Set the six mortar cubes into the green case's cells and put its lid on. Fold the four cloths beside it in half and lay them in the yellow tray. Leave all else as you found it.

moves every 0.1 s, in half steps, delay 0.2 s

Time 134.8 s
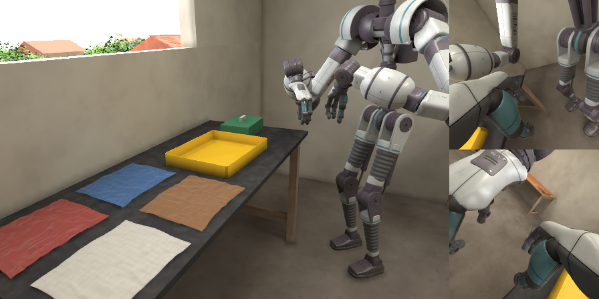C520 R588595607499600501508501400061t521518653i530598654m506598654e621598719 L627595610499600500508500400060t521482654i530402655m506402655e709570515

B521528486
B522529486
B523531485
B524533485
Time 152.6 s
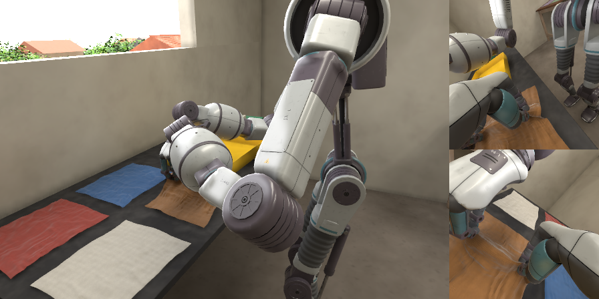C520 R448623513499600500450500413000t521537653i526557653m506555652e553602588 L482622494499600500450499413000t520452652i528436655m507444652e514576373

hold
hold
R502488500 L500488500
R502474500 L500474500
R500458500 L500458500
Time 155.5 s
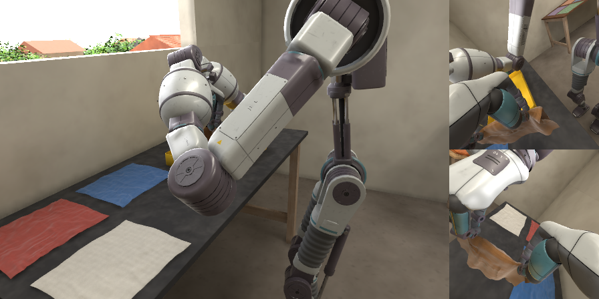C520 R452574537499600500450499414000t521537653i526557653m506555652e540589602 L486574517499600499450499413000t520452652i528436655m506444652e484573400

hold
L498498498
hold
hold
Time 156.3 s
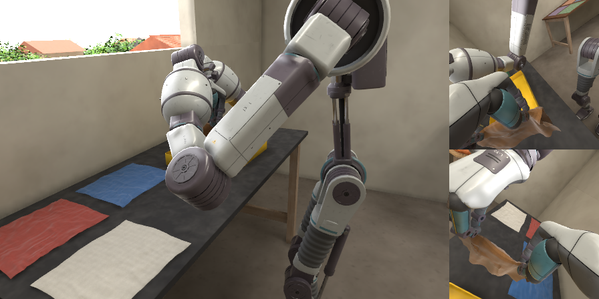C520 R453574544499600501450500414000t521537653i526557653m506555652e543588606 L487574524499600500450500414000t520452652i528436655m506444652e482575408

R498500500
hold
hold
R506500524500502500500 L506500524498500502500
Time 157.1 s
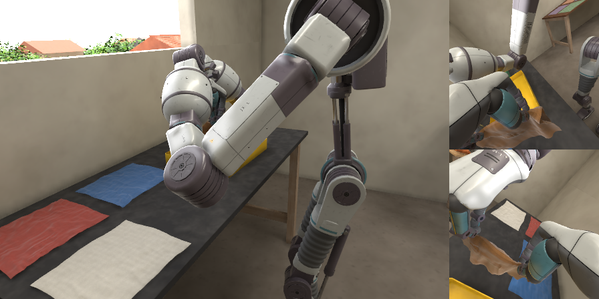C520 R453574547499600501449500414000t521537653i526557653m506555652e546588609 L488574527499600499450499414000t520452652i528436655m506444652e480576413

R509500557 L509500557
R510500555 L510498555
R509500557e524494523 L509500557
R509500559e526486532 L511500559
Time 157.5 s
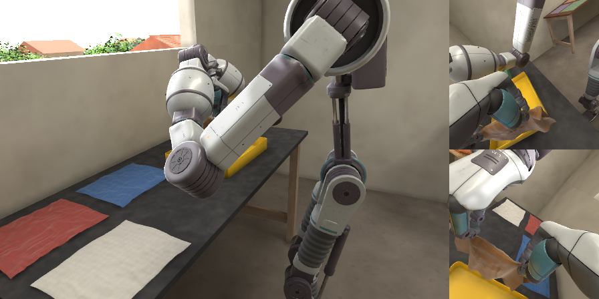C520 R456574562499600500449499414000t521537653i526557653m506555652e551586616 L490574542499600499450498414000t520452652i528436655m506444652e477578427

R509500559e532468555 L509500559
R509498559e534464556 L509498559
R511502559e531478539 L509502559500502500500
R509498559500502500500e528488526 L509498557
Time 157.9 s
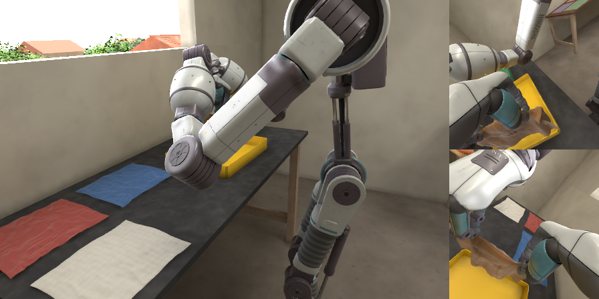C520 R458574574499600500449499414000t521537653i526557653m506555652e557582624 L492573554498600499449498414000t520452652i528436655m506444652e475578440

R509500559 L509500557
R509500557 L509498559e491488547
R509500557 L511500557502500500500e477470536
R509502557 L512502555e479472535
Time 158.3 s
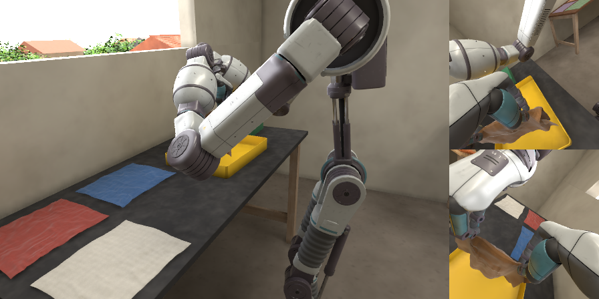C520 R460574586499600500448499415000t521537653i526557653m506555652e564578631 L494574565499600498449498414000t520452652i528436655m506444652e474577452

R509504557 L508506555
R512510551 L510512551
R513518547 L513516547
R512524543 L514522544
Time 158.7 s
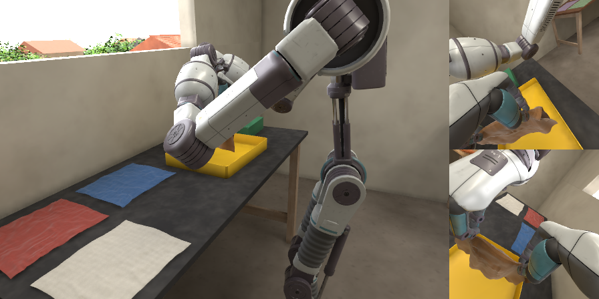C520 R462575598499600500448499415000t521537653i526557653m506555652e569576635 L496574577498600498449498414000t520452652i528436655m506444652e471572461

R513528539 L513528539
R512532531 L512532531
R510532522 L510534520
R507526514 L509526514
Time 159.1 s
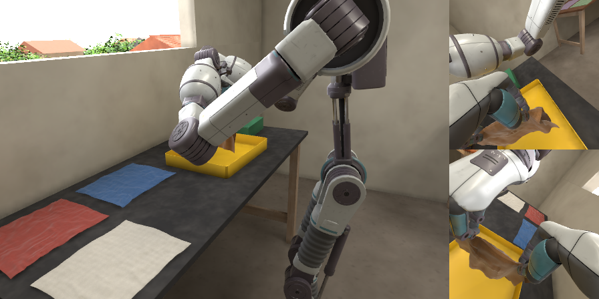C520 R465580609499600500448500415000t521537653i526557653m506555652e575575637 L499579589499600499449498414000t520452652i528436655m506444652e474573469

R506518509 L506516509
L503508505
hold
hold
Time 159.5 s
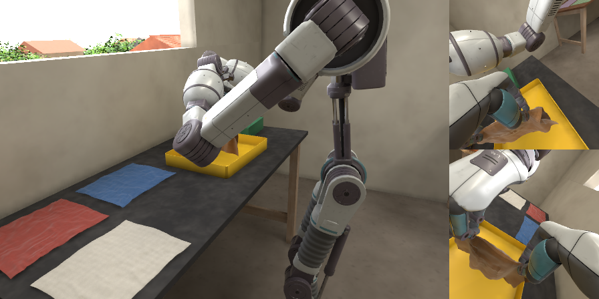C520 R467585613499600500448500415000t521537653i526557653m506555652e579575637 L501584592499600499449498414000t520452652i528436655m506444652e476575471

hold
hold
hold
R500500498
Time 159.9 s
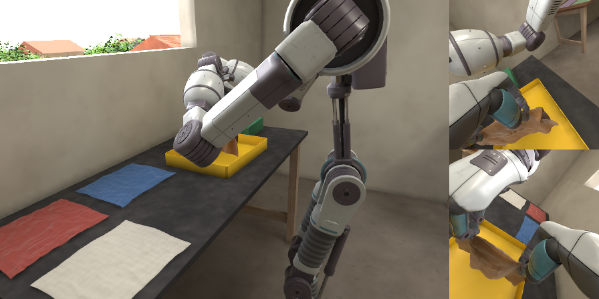C520 R467585613499600500448500415000t521537653i526557653m506555652e579575637 L501585592498600499449499414000t520452652i528436655m506444652e476576470

L500500498
hold
hold
hold
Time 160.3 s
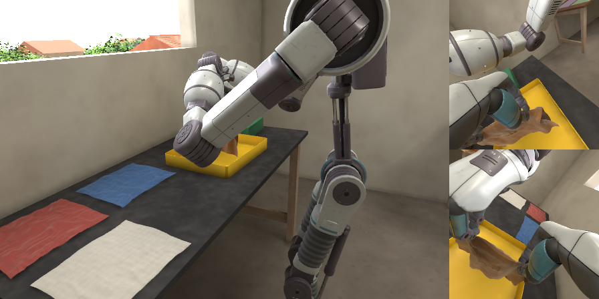C520 R467585613499600500448500415000t521537653i526557653m506555652e579575637 L501585592498600499449499414000t520452652i528436655m506444652e476576470

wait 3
R497504495 L497504495
R492510488 L492508488
R488516479 L486516479
R483520474 L483520474
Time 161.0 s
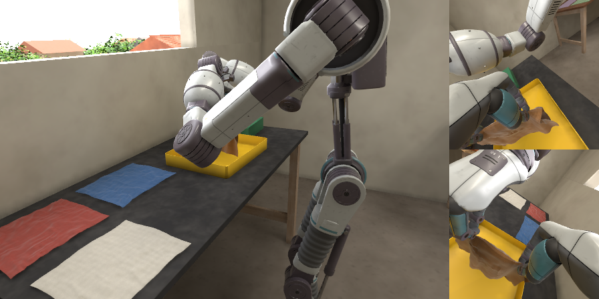C520 R467586612499600500448500415000t521537653i526557653m506555652e579576637 L501585592498600499449498414000t520452652i528436655m506444652e476576470

R483522472 L483522472
R483522472e488518479 L483522472
R485522475 L485522475
R486522477 L486522479
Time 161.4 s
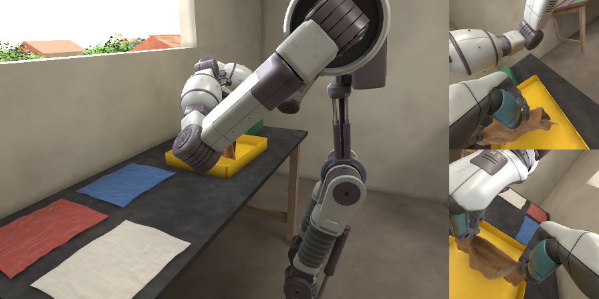C520 R464590607500600500448500415000t521537653i526557653m506555652e577578635 L498589587499600499449499414000t520452652i528436655m506444652e476577464

R490522488 L490522488
R498522498 L496524497
R506524511 L506524511
R512526521 L512524521
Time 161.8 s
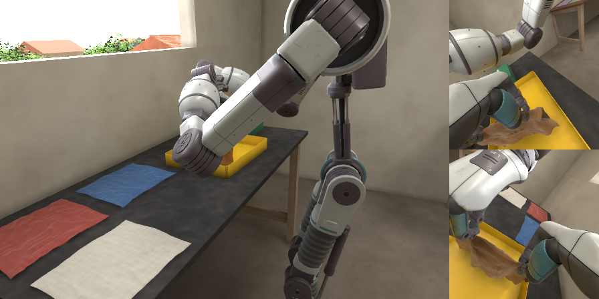C520 R461595603500600500448500415000t521537653i526557653m506555652e574581631 L495594582499600499449499414000t520452652i528436655m506444652e477579458

R515524527 L515524527
R515524527 L515524527
R513524525 L515524525
R513524525 L515526525
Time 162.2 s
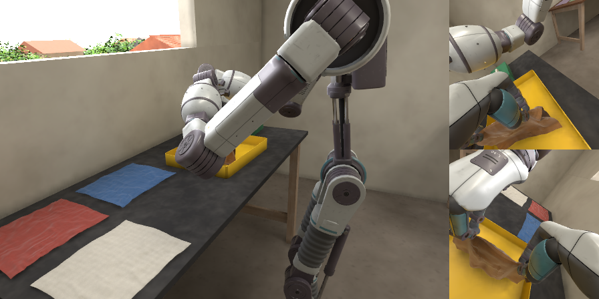C520 R463600606500600500448500415000t521537653i526557653m506555652e578581632 L497599586499600499449498414000t520452652i528436655m506444652e479581460

R515524527 L515526525
R515526527 L515524527
R515524527 L515524527
R515522527 L515524527
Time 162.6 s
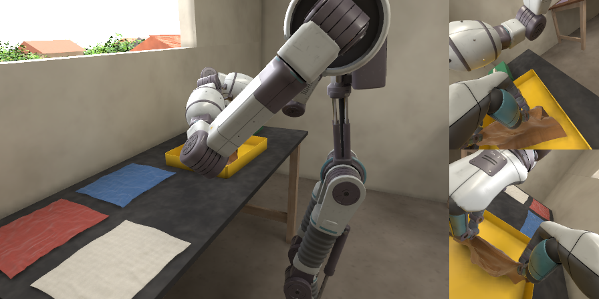C520 R466605612499600500448500415000t521537653i526557653m506555652e583581633 L500605592499600499449498414000t520452652i528436655m506444652e481582465

R515524525 L515524525
R515524525 L515522525
R515524527 L513524525
R515524527 L515524527
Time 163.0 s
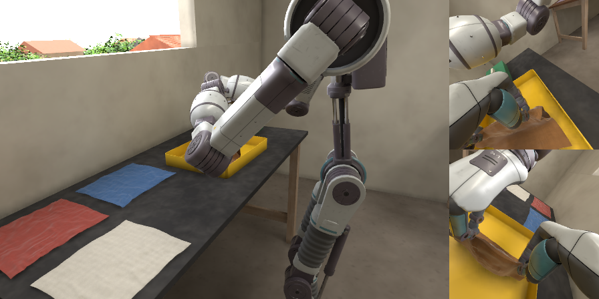C520 R469610618499600500448500415000t521537653i526557653m506555652e587581633 L503610598499600499449498414000t520452652i528436655m506444652e484584469

R513524527 L517524528
R513522527 L515524527
R515524527e515504497 L515524527
R517524528 L517522528
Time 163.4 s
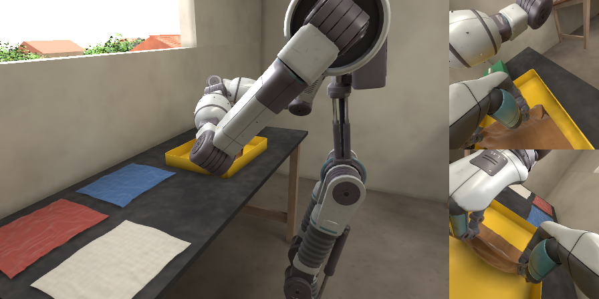C520 R472616624500600500448500415000t521537653i526557653m506555652e591580634 L506615603499600499449498414000t520452652i528436655m506444652e487585474

R515522525 L517520528
R515518529 L517518528
R517520530 L515520527e500492522
R517522528 L517522528e484480521
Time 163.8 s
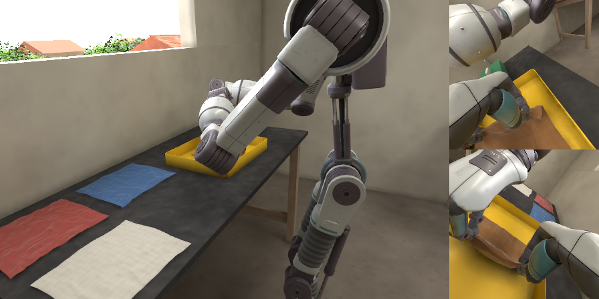C520 R475620629500600500448500415000t521537653i526557653m506555652e594580634 L509619608499600499449498414000t520452652i528436655m506444652e490586479

R515520527 L515520529e477472522
R515520529 L515520529e477470524
R517520530 L515520529e479468524
R517520530 L517520530e480470527
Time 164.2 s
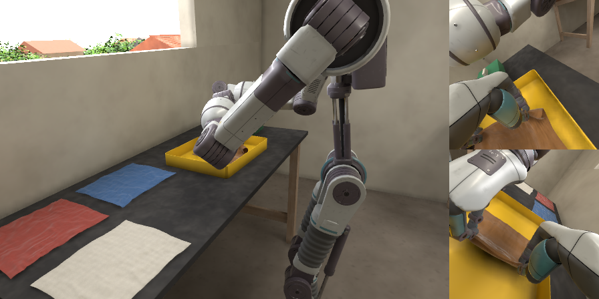C520 R479624635500600500448500415000t521537653i526557653m506555652e597580635 L513624614498600499449498414000t520452652i528436655m507444652e488583484

R517518530 L519516530e484468529
R517518530 L517518528e486470530
R515514527 L513514525e497482526
R512512521 L514512521e508498520
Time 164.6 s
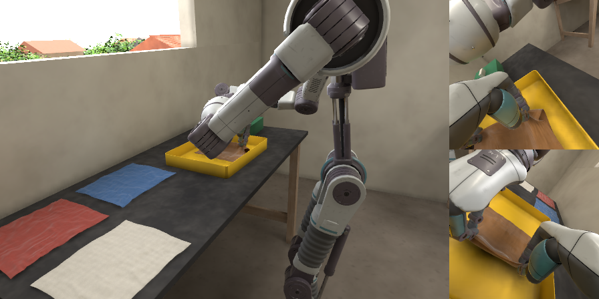C520 R483629642500600500448500415000t521537653i526557653m506555652e599579635 L517629622498600499449498414000t520452652i528436655m507444652e484576491

R509508516 L509508516
R506506511 L506504511
hold
L500502502
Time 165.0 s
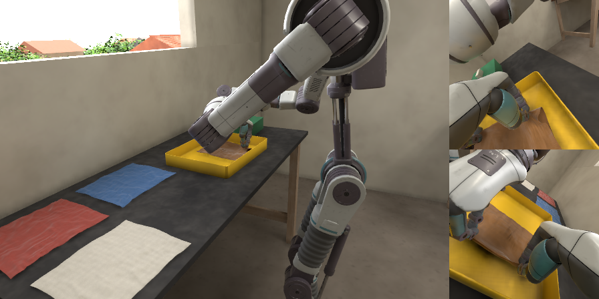C520 R486632647500600500448500415000t521537653i526557653m506555652e600578636 L520631626499600499449498414000t520452652i528436655m507444652e485573495

hold
L500500500
hold
hold
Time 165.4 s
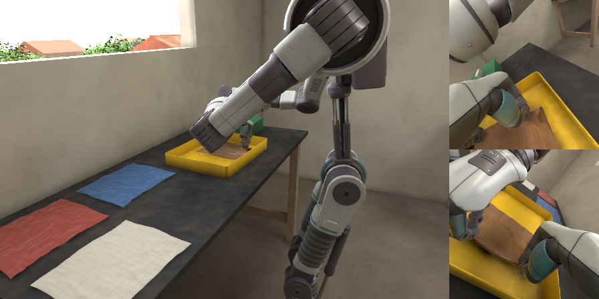C520 R486632647500600500448500415000t521537653i526557653m506555652e601578636 L520632627499600499449499414000t520452652i528436655m507444652e485574496

R500504502t503521494i502490496m500499499 L500504500t504482494i501514495m500501499
R500506502t502517497i502498499m500505500 L500508500t503489497i501507497m500496500
R500506500t501508500i502511502m500515502 Lt501500500i501496499m499487502
R500502500500500502500t501501501i502518503m500518502 Lt501507501i501488500m499482502
Rt501496500i502525501m500520502 Lt501513501i501483500m500486502
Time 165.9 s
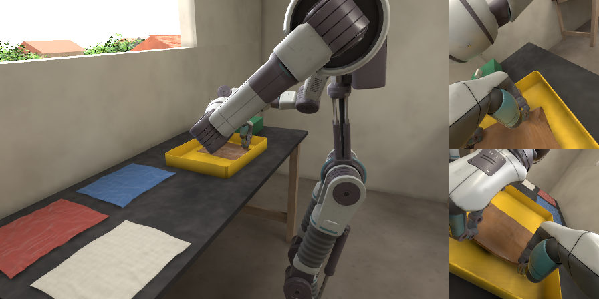C520 R486633647500600500448500415000t521538653i528557653m506557652e601578636 L520633627499600499449498414000t521452652i529436655m506442652e486574496

Rt500492500i502521499 Lt500514501i501485500m500485501
Ri501510499 Lt500508500i500493500m500491500
Rt500498500i500502500 Lt500503500
Lm500499500
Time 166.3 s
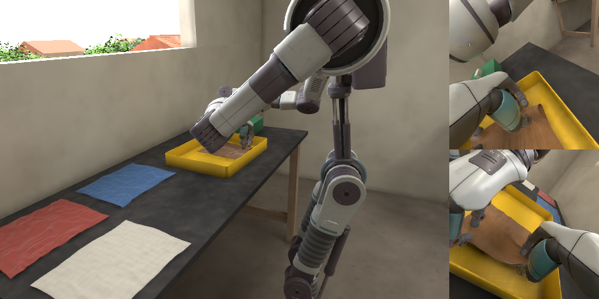C520 R486633647499600500448500415025t521536653i530582654m506580655e601579635 L520633627498600499449499414023t521464653i530419654m506422654e486574496

R500498500t500499500m500501500 L500498500t500501500i500499500m500499500
R500490500t500498500i500501500m500502500 L500490500t500502500m500498500e489488502
R500480500t500499500i500501500m500501500 L500480500i500498500e481478502
R500468500t500497500i500503500m500503500 L498468500t500503500i500497500m500497500e481476502
R500464498 L500466498e485484501
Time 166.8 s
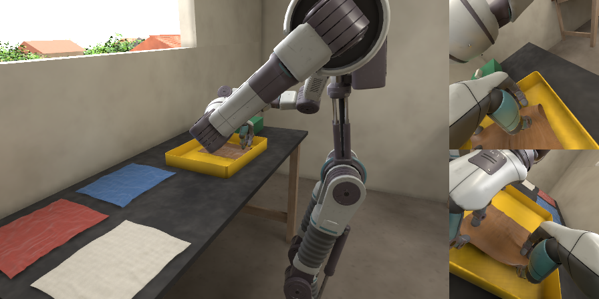C520 R486633647499600500448500415028t522534653i530582655m506582655e601578636 L520632627498600499449499414028t521466653i530418654m506418654e485573496

R500474498 L500474500
hold
hold
hold
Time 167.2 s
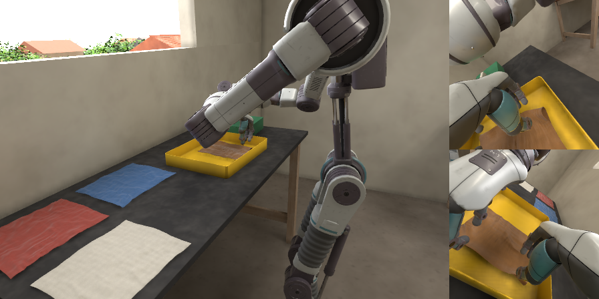C520 R486626647499600500448500415033t521531653i530585655m506585655e601577637 L520626627498600499449499414033t521469653i530415654m506415654e482569496

R500486500t500499500i500501500 L500486498t500502500i500499500m500499500
R498470498m500501500 L499470496m500498500
R495452493t500497500i500503500m500503500 L495452493t500503500i500497500m500497500e465456499
R492446488t500499500i500501500m500501500 L492446488i500498500m500498500e456444497
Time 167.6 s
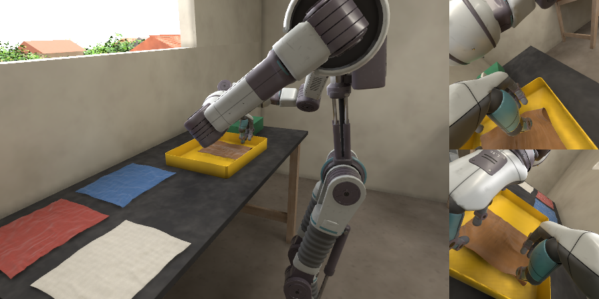C520 R486624647499600500448500415034t521531653i530585655m506585655e602576638 L520623627498600499449499414035t521470653i530414655m506414654e481569496

R485444481t500496500i500504500m500504500 L483446480t500504500i500496500m500497500e460456486
R479456471t500499500i500501500m500501500 L479456471t500502500i500499500m500498500
R471462462t500496500i500504500m500504500 L471460462t500504500i500497500m500497500
R464464456t500499500i500501500m500501500 L464464456t500502500i500499500
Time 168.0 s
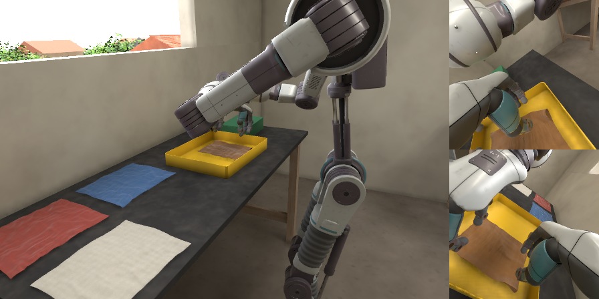C520 R484613644499600500448500415040t521528653i530588655m506588655e600574640 L518613624498600499449499414042t521473653i530411655m506411654e474560495

R463470452t500496500i500504500m500504500 L461470451t500503500i500497500m500497500
R463472452t500499500i500501500m500501500 L461472451m500499500
R463470452t500496500i500503500m500504500 L460470453t500503500i500497500m500497500
R464470454t500499500i499500500m500501500 L464470454t501502500m500499500
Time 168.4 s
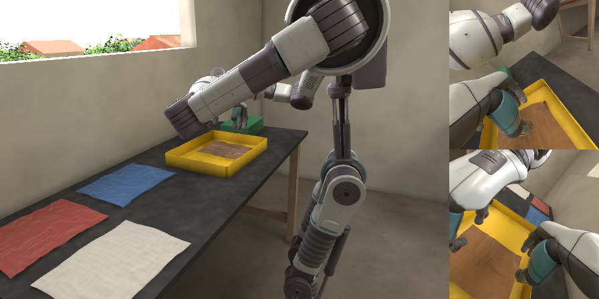C520 R476606635499600500448500415046t521525653i530591655m506591655e594574640 L510605614498600500449499414047t521476653i530408655m506408654e468558486

R468476457t500496500i500503500m500503500 L467474459t501503500i500497500m500497500
R472480464t501499500i500501500m500500499 L470480464t500502500i500499500m500499500
R479484473t501497500i500503500m500502500 L481486474i500498500m500498500
R487488483m500502500 L487490483
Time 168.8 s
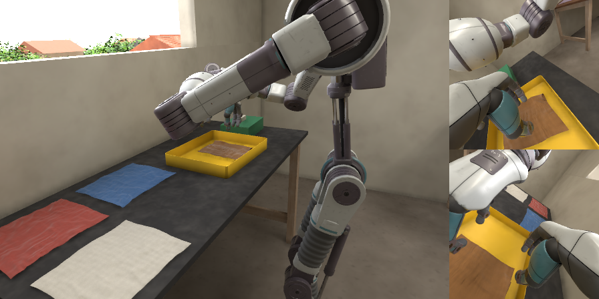C520 R469600625499600500448500415051t521523653i530593655m506594655e586575639 L503599605498600500449499414052t522478653i530405655m506406654e462555476

Rt500498500 L493494493
hold
R500500500
hold
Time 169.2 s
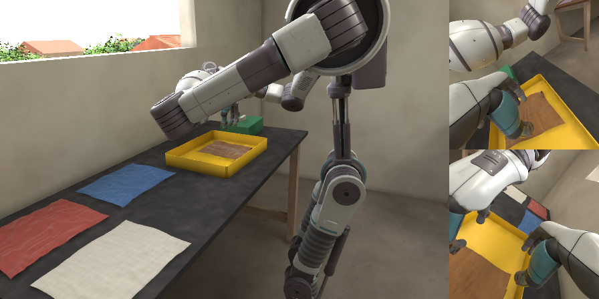C520 R466598622499600500448500415055t522521653i530596655m506596655e583576638 L500597602498600499449499414055t521479653i530404655m506404654e461554472

R500502500t500502500i500498500m500498500 L502502502t500499500i500502500m500502500
R505508505500500498500t500504500 L505508505t500497500m500501500
R510516510t500502500 L508516512t501492500i500505500m500502500
R515524515t500503500i500496500m500496500e515508495 L513524519t500498500i500502500m500502500
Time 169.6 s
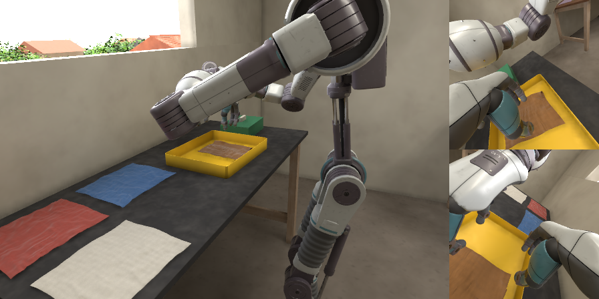C520 R466598622499600500448499415055t521521653i530595655m506596655e583576638 L500597602498600499449499414054t521479653i530404655m506405654e461554472

R519530518t500505499i500496499m500497499 L517530526t500499500i500502500m500501500
R520532520t500501500i500499500m500499500 L521534527t500492499i500506499m500504499e513510527
R520532522t500502500i500497500m500497500 L521534527t500498500i500503500m500503500
R520532520t500503500i500496500m500496500 L517534526500500498500t500497500i500504500m500505500
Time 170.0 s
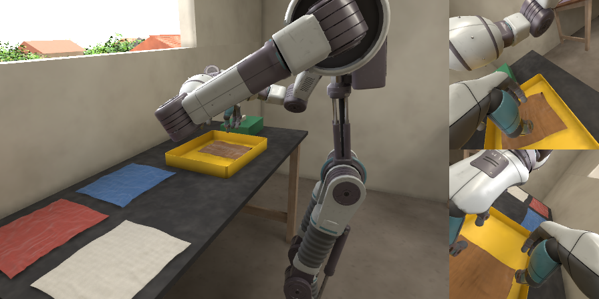C520 R470604625500600500448500415045t522526653i530590654m506591654e586577637 L503603606499600499449499414047t522475653i530408655m506407654e463556476

R523534519t500505500m500495500 L519534526t500499501i500503501m500505501
R520532520i500496500m500495500 L519536526i500504500
R520534520500500498500t500504500i500496500m500495500 L521534527t500496500i500505500m500505500
R520534520i500496500m500495500 L519534526t500496500i500506500m500506500
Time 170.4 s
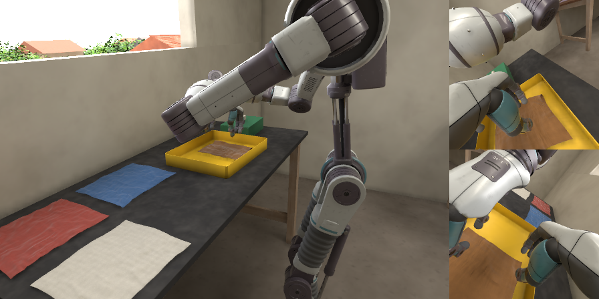C520 R474611630500600500448500415038t522529653i530587654m506587654e591577637 L508611612500600499449499414037t522470653i530414655m506413655e467559481

R521536518t500504500i500496500m500495500 L519534526t499495500m500506500
R519542518i500496500m500495500 L518542524i500505500m500505500
R515550515t499503500i500496500m500495500 L513550519t500496500i500505500m500505500
R509554508t499503500i500496500m500496500 L508556512t500495500
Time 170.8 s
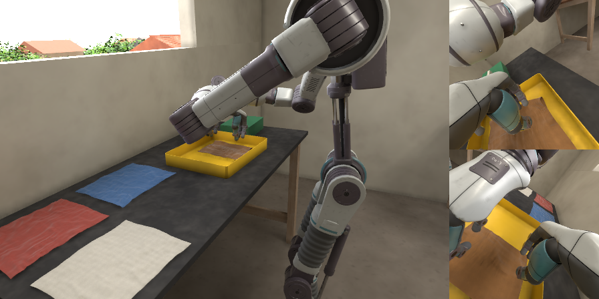C520 R479618634500600500448500415028t522533653i530582654m506581654e596578637 L512618617500600499449499414025t521466653i530420655m506420655e471562487

R504556503t500504500i500496500 L503558505t500497499i500502499m500501499
R500546500t500504500 L500546500t501490498i500507498m500504499
R500534500t500504500 L500532500t500501500i500501500m500501500
R500516500t500505499i500497499m500498499 L500516500t500496499i500503500m500502500
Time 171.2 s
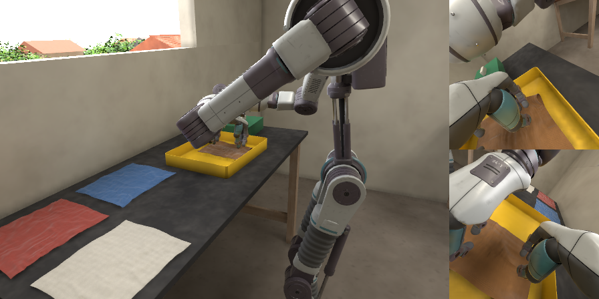C520 R481630636501600500448500415020t521537653i529577654m506576654e598580635 L513630620500600499449499414016t522461653i530425654m506423654e476567489

Rt500500501i500499500m500499500 Lt499503501i500496501m500499500
Rt500502500 Lm500499500
Rt501507498i500496499m500498499 L500500500
Rt500501500i500501500m500501500 Li500499500
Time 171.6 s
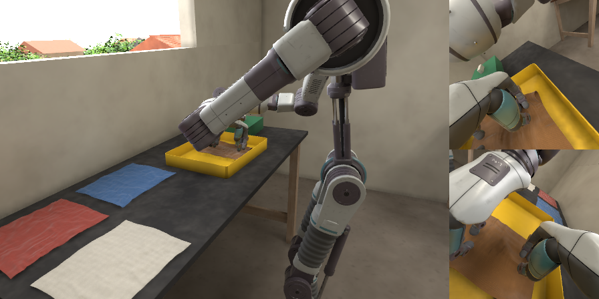C520 R481633635501600500448501415014t522541653i529575654m506575654e598581633 L513633620500600499449499414011t522458652i530427654m506425654e477569489

Rt500498500
R500502500t499496501 L500502500
hold
R500504500 L500502500
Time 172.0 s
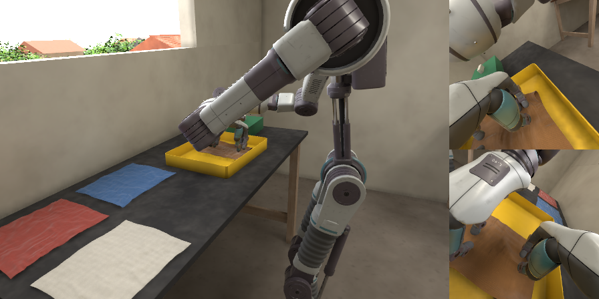C520 R481633635501600500448501415013t522542653i529575654m506575654e598581633 L513633620500600499449499414016t521460653i530424654m506424654e477569489

L500502500
R500502500
R500502500 L500502500
L500502500
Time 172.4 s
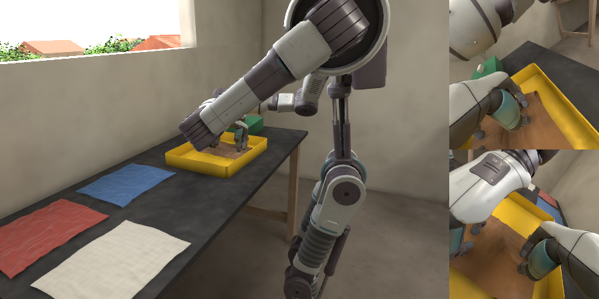C520 R481634636501600500448501415015t521540653i529576654m506576654e598581633 L513634620500600499449499414016t521460653i530424654m506424654e478569489

R500502500
R500504500 L500502500
hold
hold
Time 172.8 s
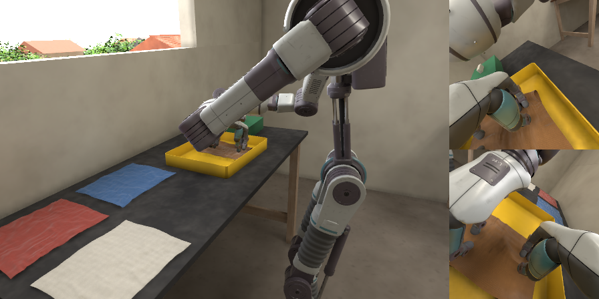C520 R481634636501600500448501415015t521540653i529576654m506576654e598581633 L513634620500600499449499414016t521460653i530424654m506424654e478570489

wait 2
L500502500
R500502500
L500502500
R500504500 L500502500
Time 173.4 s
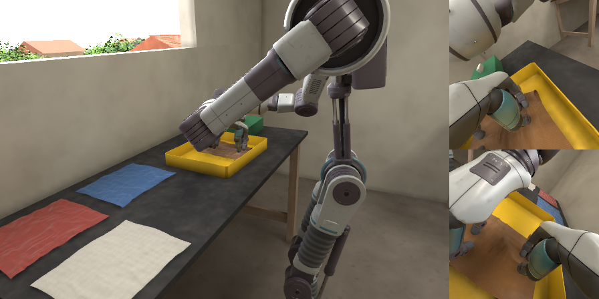C520 R481635636501600500448501415015t521540653i529576654m506576654e598581633 L513634620500600499449499414016t521460653i530424654m506424654e478570489

L500504500
R500504500
L500504500
R500504500
